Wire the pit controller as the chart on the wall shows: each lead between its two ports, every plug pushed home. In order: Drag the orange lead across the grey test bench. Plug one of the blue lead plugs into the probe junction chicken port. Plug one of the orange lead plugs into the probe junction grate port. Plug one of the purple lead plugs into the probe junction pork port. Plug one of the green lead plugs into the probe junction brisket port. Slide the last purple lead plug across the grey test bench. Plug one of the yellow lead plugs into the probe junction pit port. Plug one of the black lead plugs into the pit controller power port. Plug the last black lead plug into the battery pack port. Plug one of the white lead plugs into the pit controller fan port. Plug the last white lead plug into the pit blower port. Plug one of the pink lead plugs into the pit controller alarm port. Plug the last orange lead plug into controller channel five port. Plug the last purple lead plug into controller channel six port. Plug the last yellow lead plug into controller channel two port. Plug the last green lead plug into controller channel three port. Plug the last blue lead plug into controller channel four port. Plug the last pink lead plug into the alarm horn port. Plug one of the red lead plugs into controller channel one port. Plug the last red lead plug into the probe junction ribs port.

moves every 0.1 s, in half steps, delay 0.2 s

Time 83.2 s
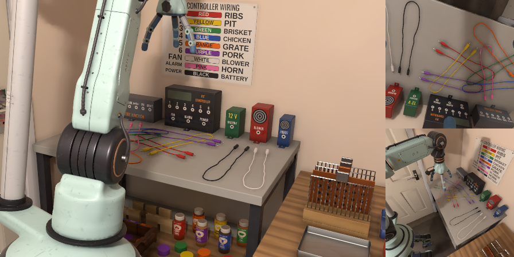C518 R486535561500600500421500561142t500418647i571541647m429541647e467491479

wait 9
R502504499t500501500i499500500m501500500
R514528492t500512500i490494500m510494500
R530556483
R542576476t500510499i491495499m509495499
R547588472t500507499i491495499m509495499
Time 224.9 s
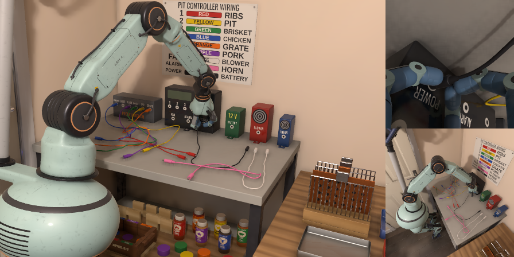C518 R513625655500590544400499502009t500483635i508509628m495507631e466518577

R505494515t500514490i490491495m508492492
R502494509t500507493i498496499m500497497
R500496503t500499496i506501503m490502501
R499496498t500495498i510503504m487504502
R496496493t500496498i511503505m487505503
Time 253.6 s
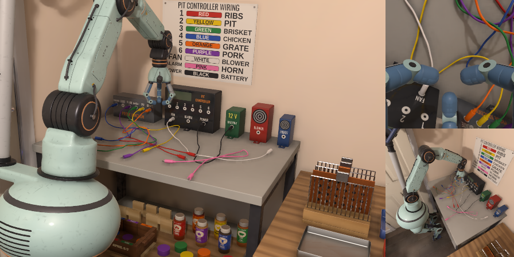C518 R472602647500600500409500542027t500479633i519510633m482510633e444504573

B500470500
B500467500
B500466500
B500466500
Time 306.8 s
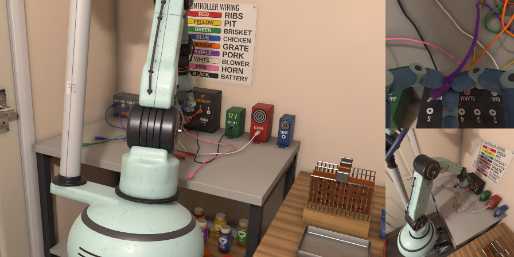C518 R497601626508597522433489573008t500484632i509505630m492505630e489496538

R539512535510436499500
R543520540510438499500
R552532550508444501500
R558542558507454502500
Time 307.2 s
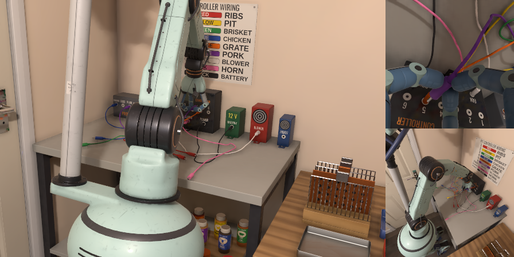C518 R504603633496596528407486534008t500484631i509505630m492505630e493500542

R546546550504474502500
R528542532503492500500
R512524514
R504508505
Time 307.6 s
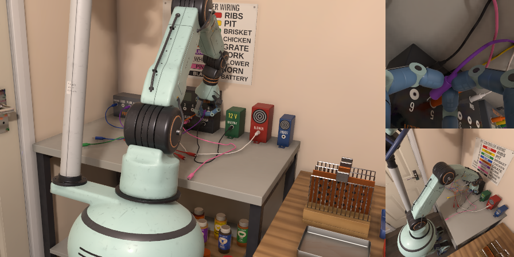C518 R515612644485595529401484502008t500484631i509505630m492505630e502510554

hold
hold
R501498504
R504498510497500500500
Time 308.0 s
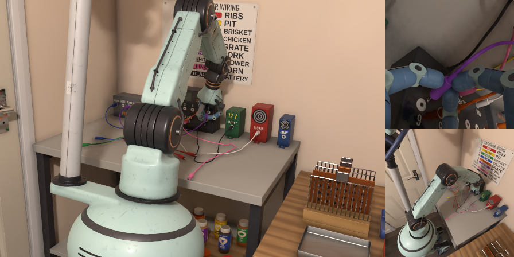C518 R517615646485594529401484501008t500484631i509505630m492505630e503513556

R505500512
R505500509
R504500507
R502500506
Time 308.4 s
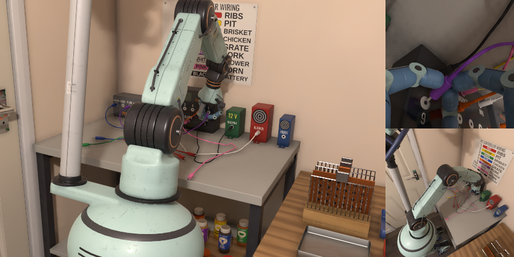C518 R517615648485595528401484501008t500484631i509505630m492505630e503514558

hold
hold
hold
hold
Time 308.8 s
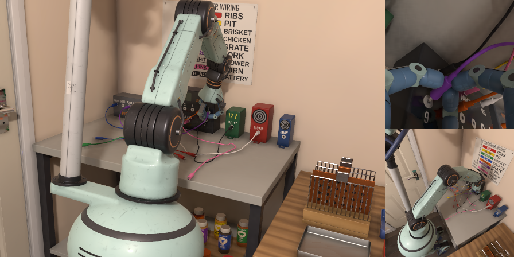C518 R518615649485595528401484501008t500484631i509505630m492505630e503515559

R501500502
R500498503503500500500
R498496504510500499500
R495492504516502500500
R494488505518504500500
R492486507521504500500t500512494i489494492m510494491
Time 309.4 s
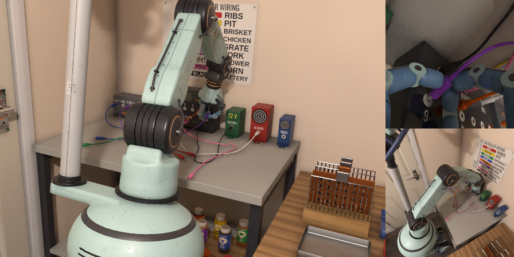C518 R518614649485593533401484501008t500484631i509505630m492505630e503514558

R491484508521502500500
R492486509518502500500
R496490511511502498500
R502490514509500498500
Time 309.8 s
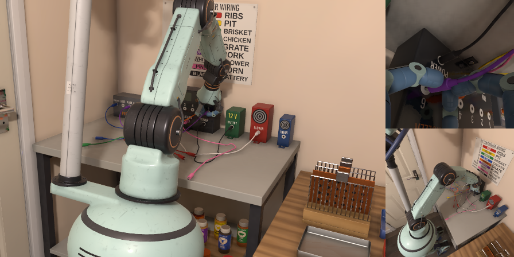C518 R516612650486588546401483501007t500484633i504508628m492505631e502510553

R503492519t500514492i494491494m511493491
R506494522
R507494523
R508494525
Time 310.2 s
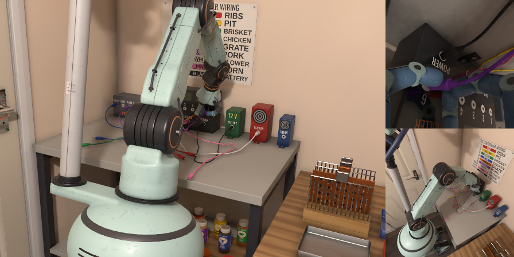C518 R516612651486586550401483502008t500483634i504508629m492505631e502509553

R510494526
R511494528
hold
hold
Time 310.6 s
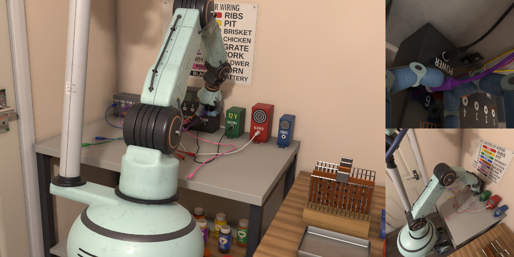C518 R517612652486586550401483502008t500484633i506509629m494506630e502510554

hold
R502494511t500512492i492492494m508493492
R501494507t500505495i500497498m500497497
R498494501t500497498i508502502m491502501
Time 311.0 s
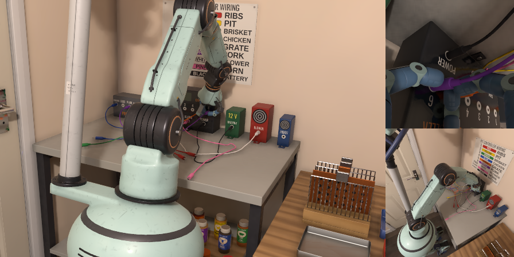C518 R517612653487585550401484501008t500484634i506509629m494506631e503511554

R496494498t500495499i511503503m488504502
R496496495t500495499i513503504m487505502
R496498493t500497500i511502503m489504502
Rt500499500i505499501m491503502
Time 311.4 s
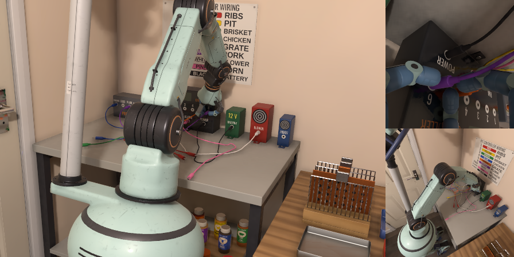C518 R517612652487585551401484501019t500480633i513511631m487509631e502510553

Ri501498500
hold
Rm497500501
R499496498m498500501
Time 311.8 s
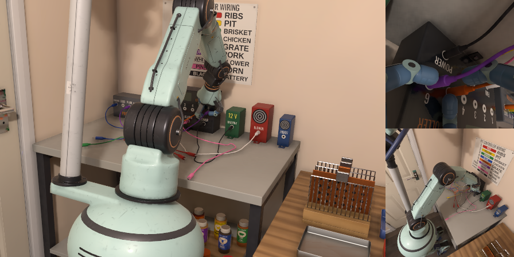C518 R517612652487585551401484501029t500478633i519511633m479512632e502509552

R492470488
R482444476500502500500m499499501
R468434457497514500500m503499500
R454442444496526501500
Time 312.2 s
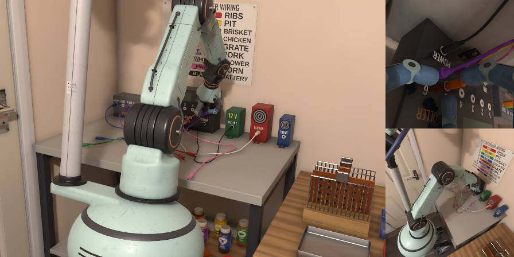C518 R515607650487585551401484501030t500478633i519511632m478512633e501507551

R455460449494538500500m503499499
R463480461492546499500
R468490469493550501500
R471496475491554502500m501500500
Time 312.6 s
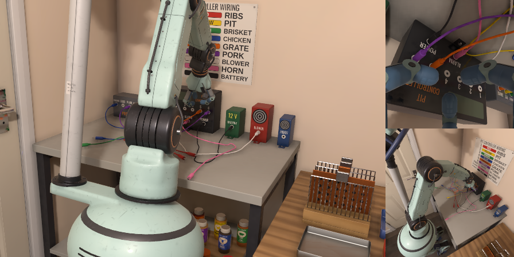C518 R507596639498587550404485524028t500478633i519510632m481511633e494497537

R473498475490556504500
R475498477490560504500
R475500477490564504500
R475504477491564505500
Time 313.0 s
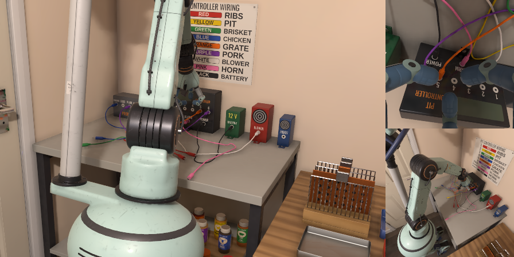C518 R501596633516590541422486561027t500478633i519510632m481511633e489494533

R473506475492564507500
R473506475494564508500
R476508476492564509500
R476508476494564511500
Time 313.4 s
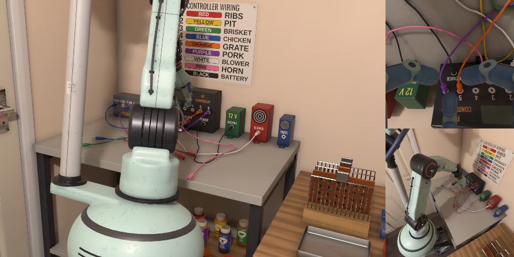C518 R496596627528593525460488591027t500478633i519510632m482511633e485495536

R476510478495562510500
R477512477496562511500
R476512476498562510500
R477512477498562510500
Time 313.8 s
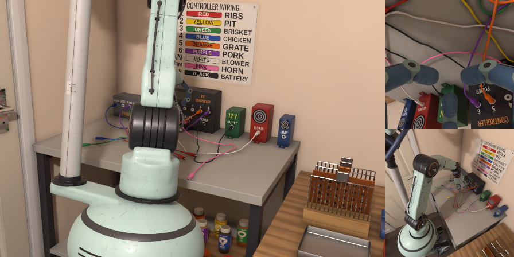C518 R491598621529595508508490599027t500478633i519510632m482511633e483498540

R477514477501562510500
R477516477502562511500
R479516479502562511500
R480516477504564510500
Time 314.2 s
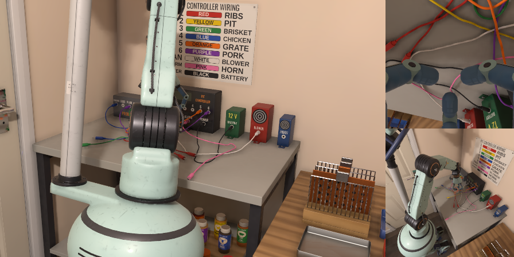C518 R486601616522597496553492585027t500478633i519510632m482511633e482499543

R480516477505562509500
R479518476507562508500
R480520477507560508500
R480520477508562506500
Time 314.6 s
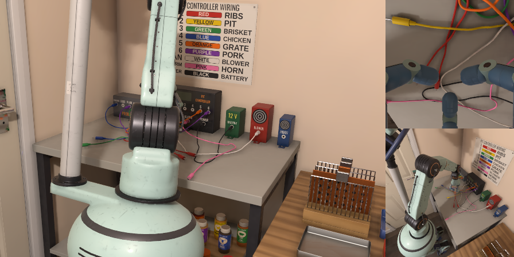C518 R481605611511599491586495550027t500478633i519510632m482511633e483499543

R482520479508562506500
R480520477510560505500
R482522479508560503500
R480526477507562502500
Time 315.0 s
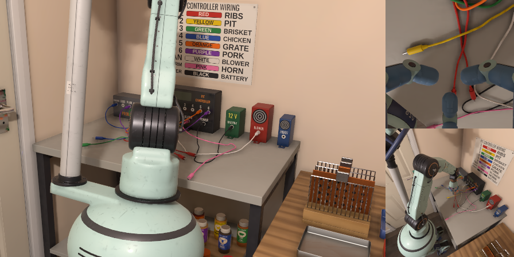C518 R476610606503600494600498505027t500478633i519510632m482511633e483497540

R478534474506562500500
R474544473506560500500
R472556471503556500500
R479562479502536499500
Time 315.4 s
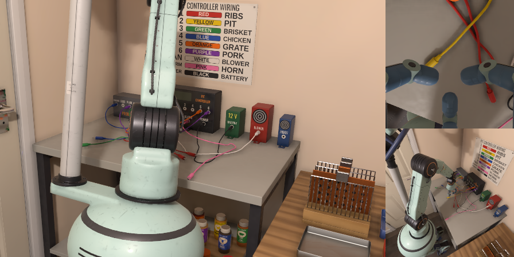C518 R471616601500600499591499459027t500478633i519510632m482511633e483496538

R487554488500514500500
R493530492501504502500
hold
hold
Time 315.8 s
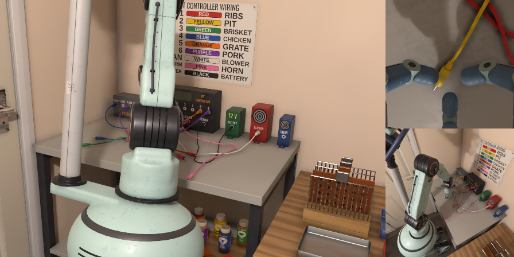C518 R467629597500600500580500440027t500478633i519510632m482511633e481499543

hold
R498514501500498500500
R498528501500496500500
R500526500
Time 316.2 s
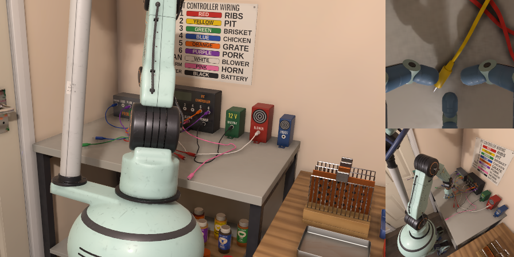C518 R467629597500600501580500440027t500478633i519510632m482511633e481499543

R500518500
R499510498
hold
hold
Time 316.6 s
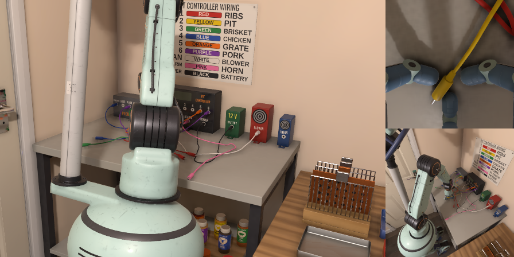C518 R467634597500600500581500441027t500478632i519510632m482511632e480501547

Rt500505500i496498500m504497500
hold
hold
Rt500503501i496498501m504498501
Rt500503501i496498501m504498501
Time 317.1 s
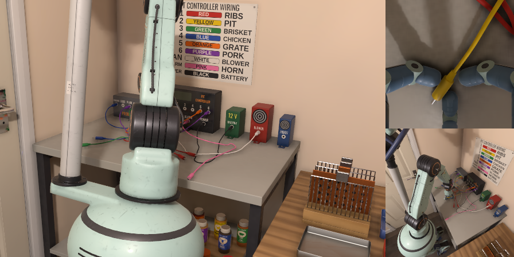C518 R467634597500600500581500441020t500482632i516509632m485509632e480501547

Rt500498500m499500500
Rt500501499i498499499m502498499
Rt500505496i494496495m507495495
Rt500510494i490494492m512493491
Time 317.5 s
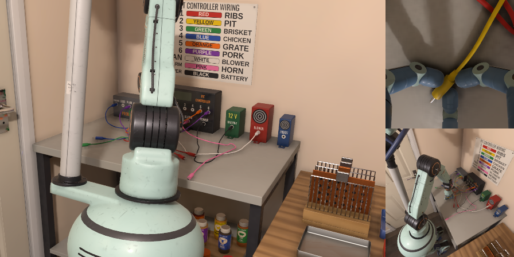C518 R466634597500600501581501441015t500484633i513507633m487508633e480501547

Rt500510493i489493491m512492490
Rt500511494i491493493m509493493
Rt500509496i494494496m505493496
Rt500507497i496495498m502494498
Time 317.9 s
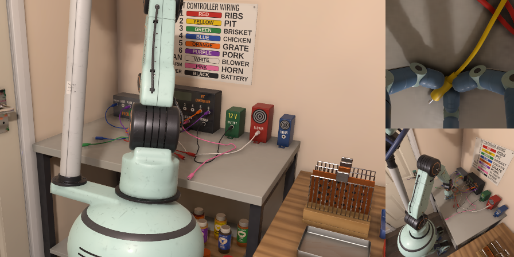C518 R466634597500600500581500441008t500485631i509506630m492507630e480502547

Ri496494497
Rm502493497
R500496500
R500478500t500508495i496493495m503492496
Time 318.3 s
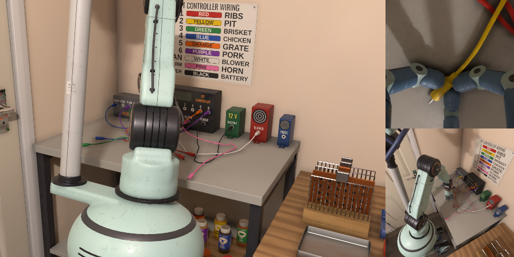C518 R467634596500600500581500441008t500485632i509507631m493507630e480502547

R501452502500498500500
R501424504500490500500i496493496
R501410507499478498500
R502418511499460498500t500510494i495492495m504491495
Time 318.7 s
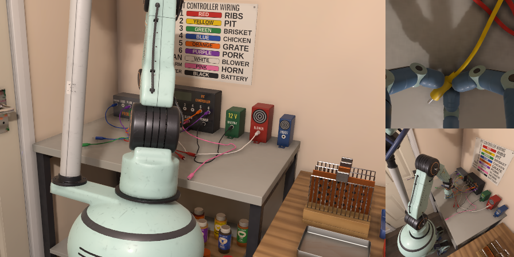C518 R467629597500600501581501442008t500485632i509506630m492507631e481499543

R503438516498446501500t500511493i494491494m505490494
R506452519498440501500i494491493m505490493
R506464522500440500500
R504472523500440500500
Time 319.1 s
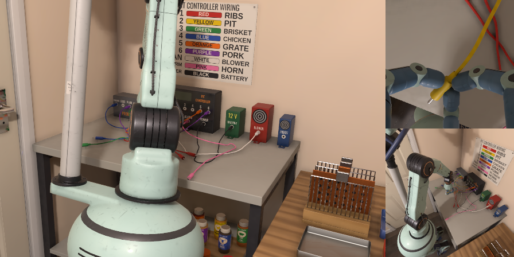C518 R467611599500600500594500467008t500485632i509506631m493506631e482494533

R505474524497440500500
R508478527497440500500
R509482529497440500500
R509484532496440498500
